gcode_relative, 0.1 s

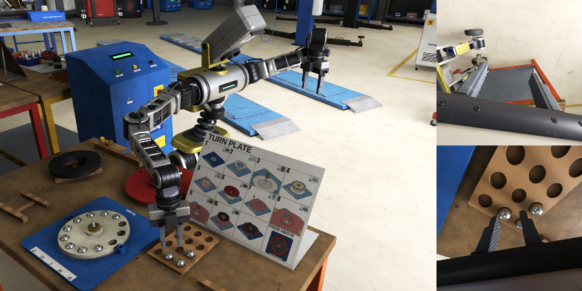R 444 -621 58, 11 -7 -99, 55 83 0, 34. L 390 200 317, 0 0 -100, 97 -25 0, 70. Base. Camera 1100 -1151 793, -60 66 -45, 74 68 1

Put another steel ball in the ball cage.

T1 G91 G1 X10.5 Y8.6 Z-1.3 A0.4 B0.3 C0.0 S34.4
